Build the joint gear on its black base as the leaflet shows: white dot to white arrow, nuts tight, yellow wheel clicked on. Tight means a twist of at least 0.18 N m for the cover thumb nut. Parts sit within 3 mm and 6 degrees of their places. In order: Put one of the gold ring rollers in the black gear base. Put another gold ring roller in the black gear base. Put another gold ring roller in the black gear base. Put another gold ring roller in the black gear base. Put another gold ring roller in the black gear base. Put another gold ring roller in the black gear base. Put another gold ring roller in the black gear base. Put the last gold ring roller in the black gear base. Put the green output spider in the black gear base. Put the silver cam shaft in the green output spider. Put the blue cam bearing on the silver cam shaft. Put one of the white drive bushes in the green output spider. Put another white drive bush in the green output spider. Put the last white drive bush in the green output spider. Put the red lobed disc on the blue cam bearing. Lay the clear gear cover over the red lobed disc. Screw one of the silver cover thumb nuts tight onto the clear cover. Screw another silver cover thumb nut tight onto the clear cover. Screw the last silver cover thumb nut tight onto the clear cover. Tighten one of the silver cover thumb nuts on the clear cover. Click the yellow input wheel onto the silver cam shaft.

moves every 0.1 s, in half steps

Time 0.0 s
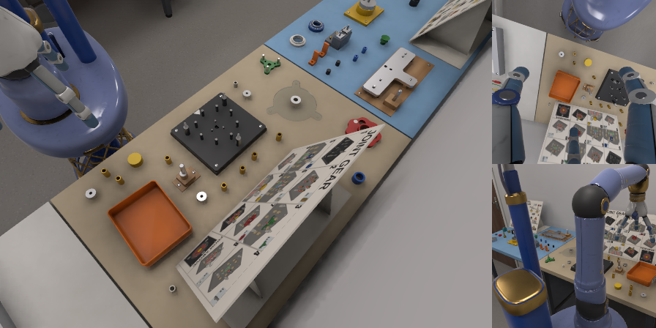C562 R427594324500600499583500556142t500418647i571541647m429541647e368540380

hold
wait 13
R500500500502500500500e510500505
hold
hold
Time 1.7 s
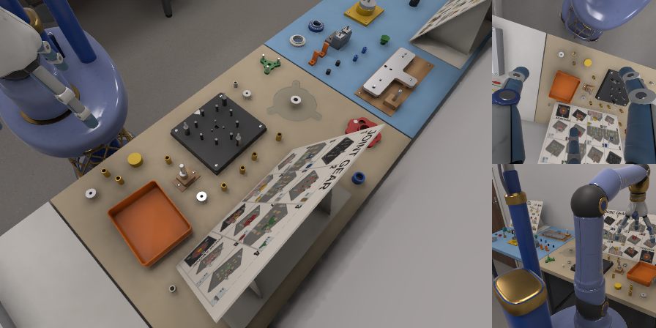C562 R427594324500600500583500556142t500418647i571541647m429541647e369540380

hold
R500520500t500502500i499499500m501499500
R500542500t500507500i494497500m506497500
R500564500500502500500t500512500i490494500m510494500
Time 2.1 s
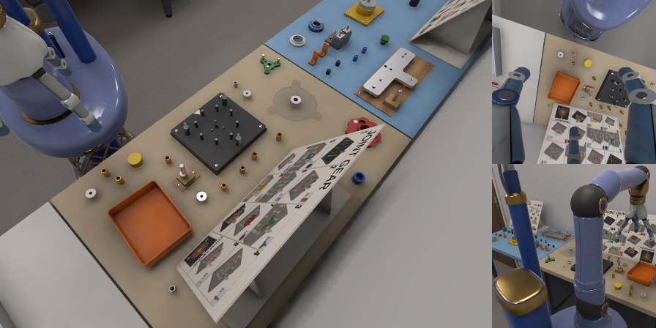C562 R427598324500600500583500556142t500421647i568539647m432539647e369540381

R502580500t500511500i490495500m510495500
R502592500t500508499i491495499m509495499
R502596500500502500500t500506500i491495500m509495500
R502598500t500505500i491494500m509494500
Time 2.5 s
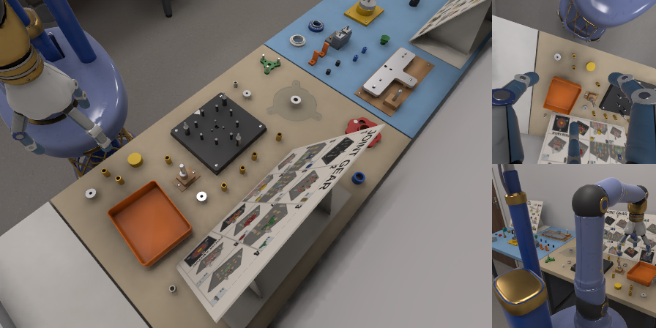C562 R427615324500600500583500555116t500433647i557533647m443533647e370540379

R502600500498502500500t500506500i490494500m510494500
R500600500498502500500t500507500i490494500m510494500
R500598502t500508500i490494500m510494500
R500590500500502500500t500508500i490494500m510494500
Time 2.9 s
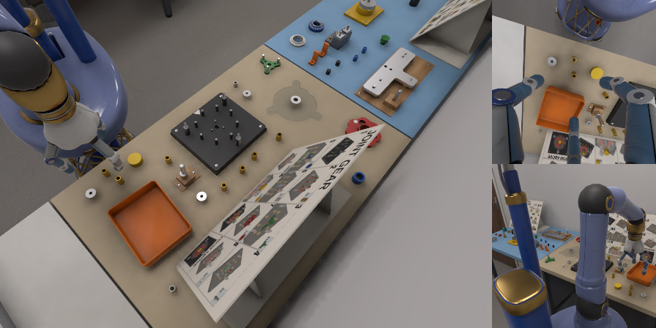C562 R428639324499600500584500554090t500442647i544525647m456525647e376541374

R502580500t500508500i490494500m510494500
R500562500498502498500t500508500i489494500m511494500
R500544502t500508500i489494500m511494500
R498522502t500511500i489494500m511494500
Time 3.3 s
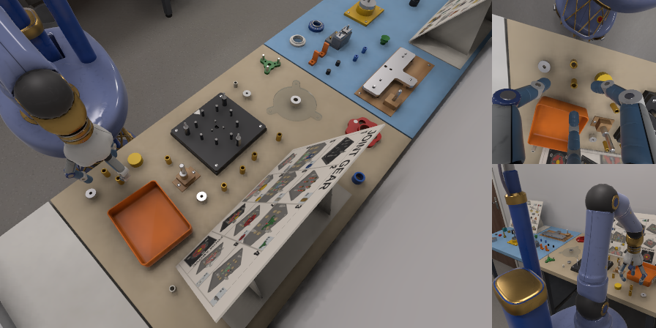C562 R428653324500600500585500553064t500453647i531518647m469518647e381542369

R500506500500500500500t500512500i489494500m511494500
Rt500512500i490495500m510495500
Rt500512500i495497500m505497500
R500500500t500512500i497498500m503498500
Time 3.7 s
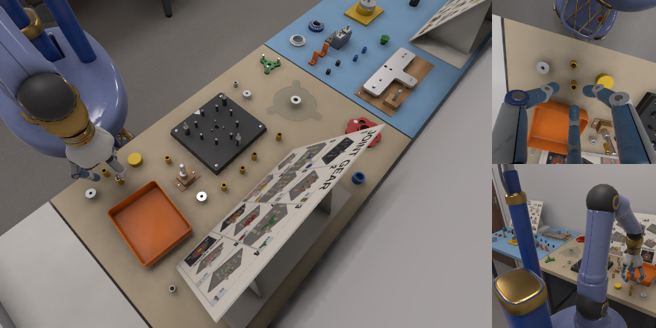C562 R428654324500600500585500553037t500468647i520512647m480512647e381542369

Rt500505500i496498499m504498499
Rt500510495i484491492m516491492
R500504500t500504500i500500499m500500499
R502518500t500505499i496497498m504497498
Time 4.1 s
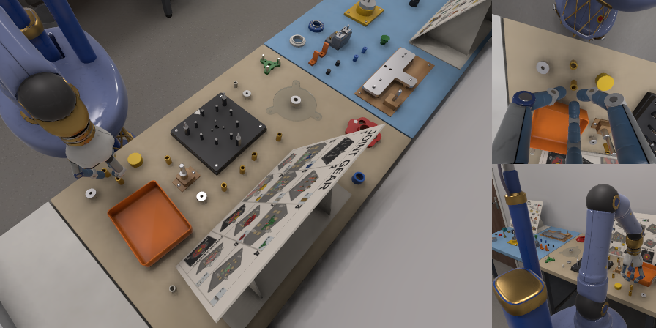C562 R428654324500600500585500553015t500479644i511507643m489507643e381542368

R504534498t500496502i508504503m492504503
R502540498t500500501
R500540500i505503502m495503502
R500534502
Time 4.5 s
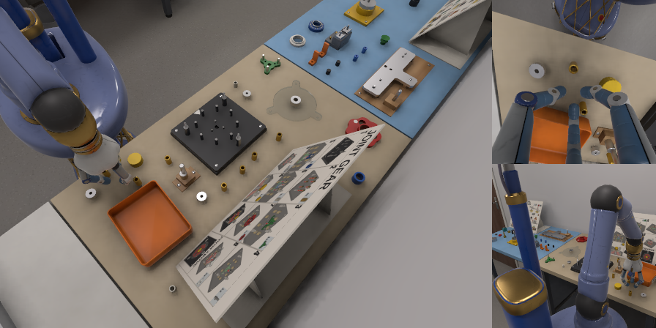C562 R428662323499600500585500553026t500478646i518510646m482510646e386544364

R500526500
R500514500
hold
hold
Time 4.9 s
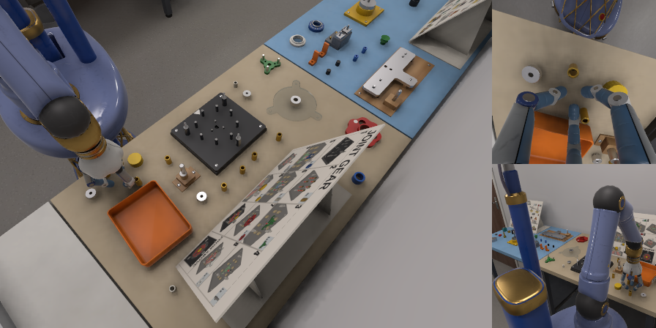C562 R429666323500600500585500553027t500479646i518510646m482510646e388545362

R500478500
R500458500
R506454500500488500500
R516460499500474500500
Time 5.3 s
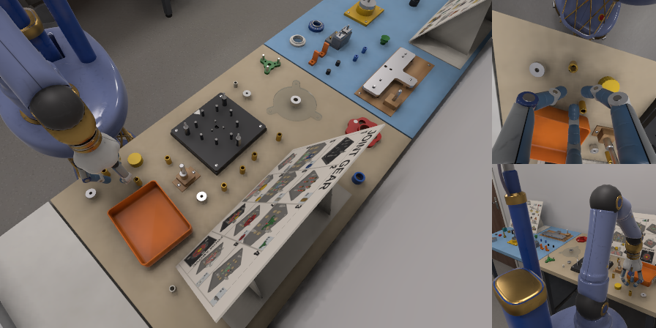C562 R429660324500600500584500554027t500479646i518510646m482510646e384543366

R526468498500456500500
R532478498500444500500
R534488498502442500500
R534492498502446500500
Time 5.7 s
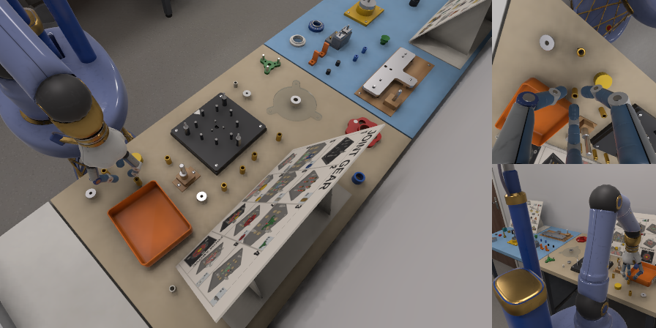C562 R435654323500600500557500582027t500479646i518510646m482510646e385544365

R528498498500458500500
R520506499500470500500
R512506499500484498500
R504502500
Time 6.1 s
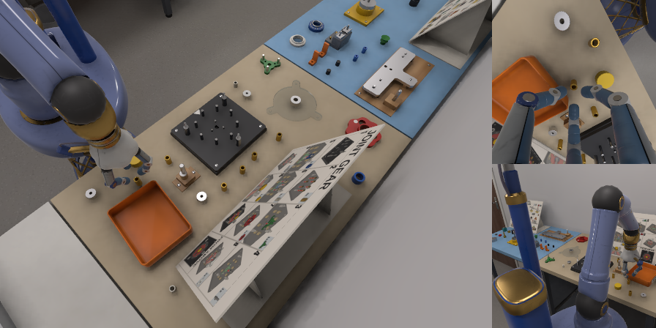C562 R440654323499600500536500593027t500479646i518510646m482510646e387545363

hold
hold
R500514500
R498530502
